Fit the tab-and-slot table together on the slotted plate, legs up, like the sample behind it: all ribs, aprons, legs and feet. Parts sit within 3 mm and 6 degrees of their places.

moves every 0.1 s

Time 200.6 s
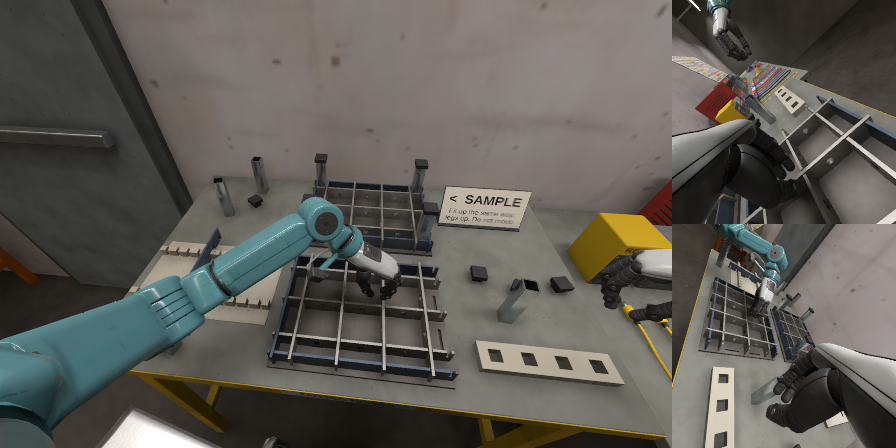C544 R609595307499600501433499574013t515533624i521561625m505560625e635536221 L522630333507600497401507508011t515466624i521439625m504440625e435596300 E518544

L446499513501500501500
L446499513
L446499512
L445500512
L445500512
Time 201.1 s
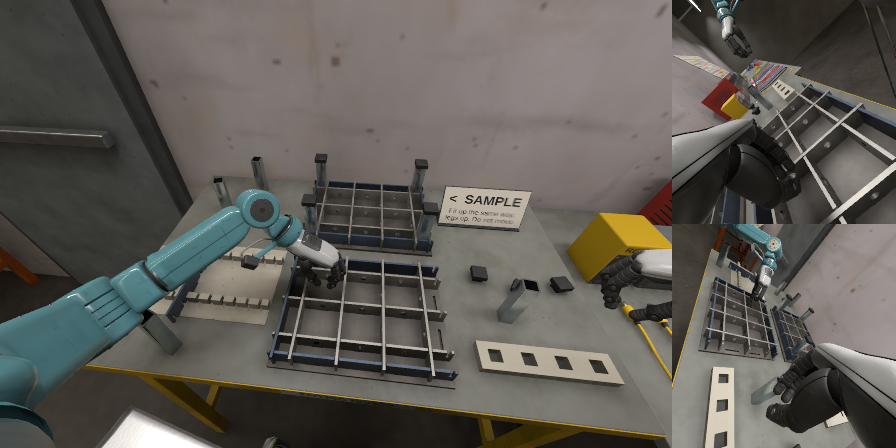C544 R609595307499600501433499574013t515533624i521561625m505560625e635536221 L491630340506600498401506509011t515466624i521439625m504440625e414591296 E518544

L446499513
L446499513
L445500513
L445499513
L446499513
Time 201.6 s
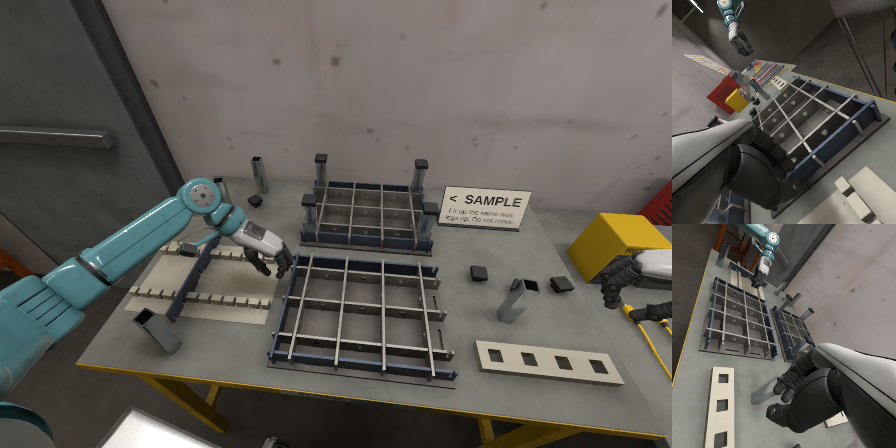C544 R609595307499600501433499574013t515533624i521561625m505560625e635536221 L462629346506600498401506509011t515466624i521439625m504440625e400584292 E518544

L446499512501501500500
L446499512
L446499513500500501500
L446500513
L446499513
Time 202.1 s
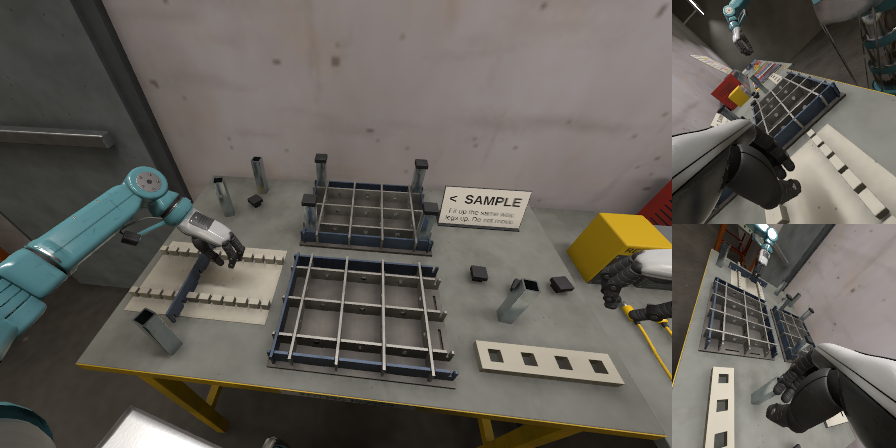C544 R609595307499600501433499574013t515533624i521561625m505560625e635536221 L433629352506600499401506509011t515466624i521439625m504440625e393578290 E518544

L449502511
L454506510501500501500
L467511508
L483513505
L495512502
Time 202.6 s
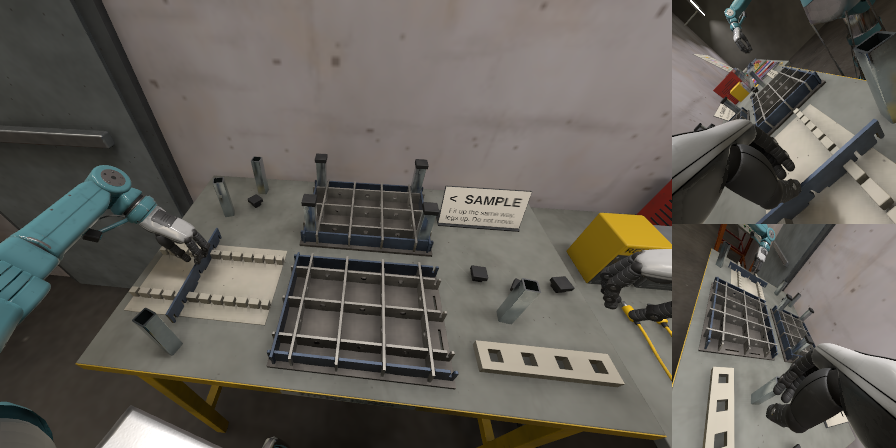C544 R610595307500600500433499574013t515533624i521561625m505560625e635536221 L414632357506600500401506509011t515466624i521439625m504440625e395575294 E518544

hold
hold
hold
L500503500
L499507500
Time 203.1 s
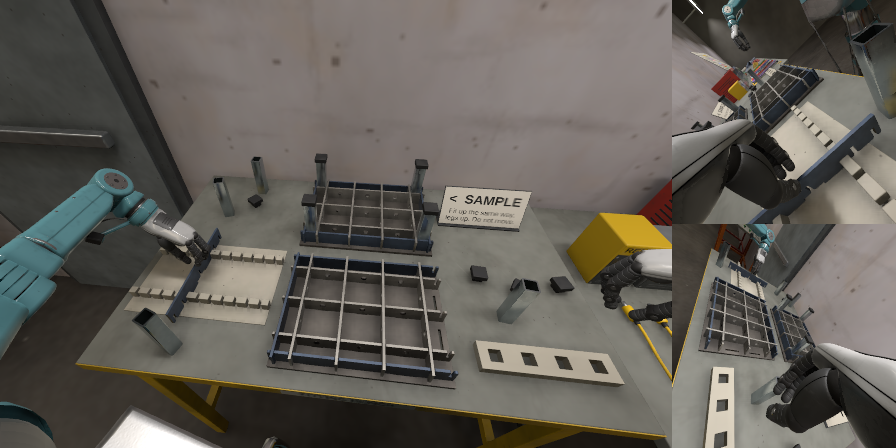C544 R609595307500600500433499574013t515533624i521561625m505560625e635536221 L413634357505600500401505509011t515466624i521439625m504440625e396576295 E518544

L499511500
L499512500
L500509500
hold
L500501500
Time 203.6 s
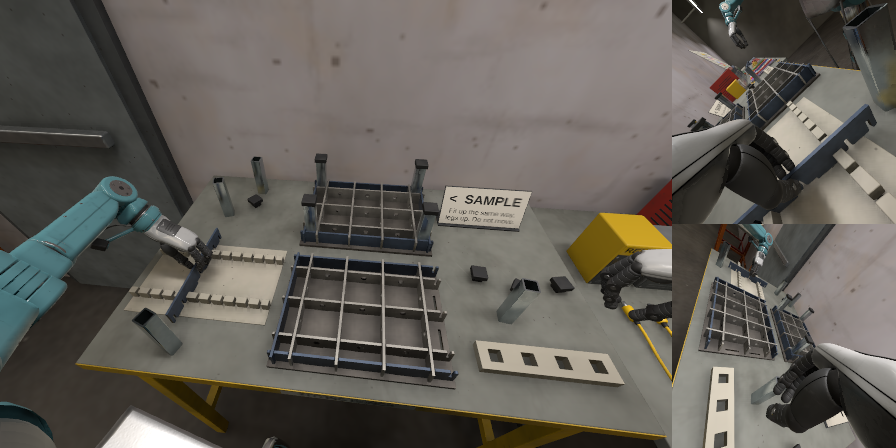C544 R609595307500600500433499574013t515533624i521561625m505560625e635536221 L413639357505600499401506509011t515466624i521439625m504440625e398577296 E518544

Lt500499500i500503500m500502500
Lt500497500i500505500m500504500
Li500505500m500504500
Lt500497500i500505500m500505500
Lt500497500i500506500m500505500
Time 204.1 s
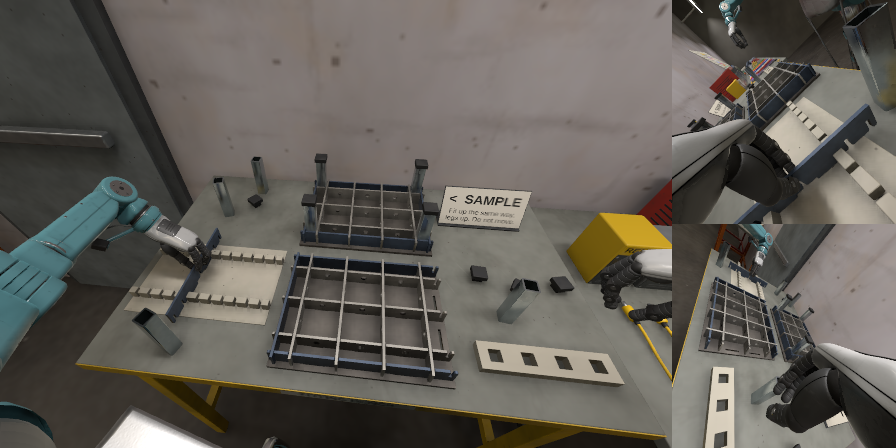C544 R609595307499600500433499574013t515533624i521561625m505560625e635536221 L413639357505600500401505509003t515463624i521445626m504445625e398577296 E518544

Lt500497501i500501500m501500500
Lt500501500i500503499m500501499
Lt500494497i500507497m500503498
Lt501487494i499512495m500506497
Lt502482493i499514494m501507497
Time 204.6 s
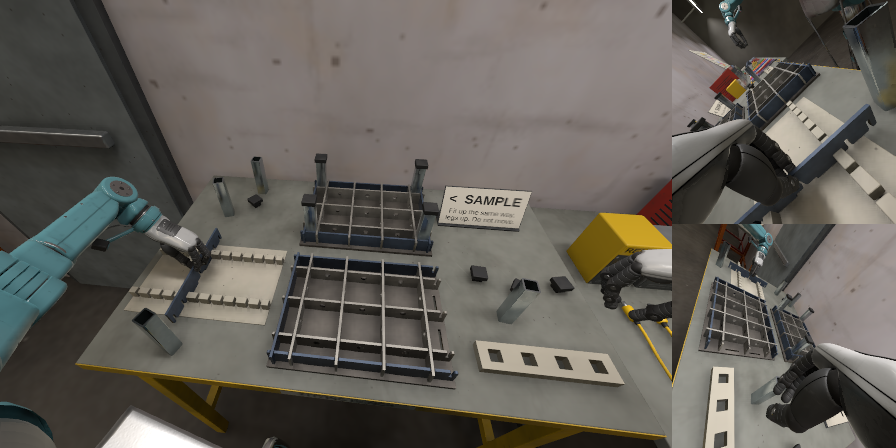C544 R609595307499600500433499574013t515533624i521561625m505560625e635536221 L413639357505600500401505509000t515462623i521447625m504446625e398577296 E518544

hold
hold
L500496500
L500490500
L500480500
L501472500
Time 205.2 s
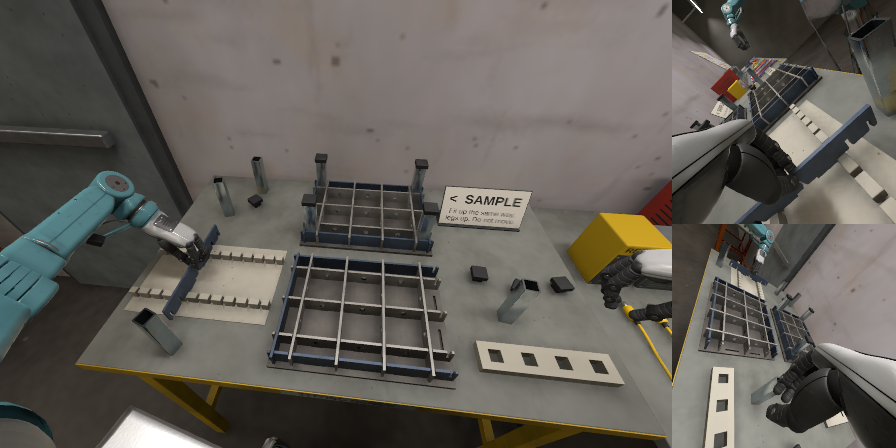C544 R610595307500600500433499574013t515533624i521561625m505560625e635536221 L413634357505600500401505509000t516462624i522447625m505446625e396576295 E518544

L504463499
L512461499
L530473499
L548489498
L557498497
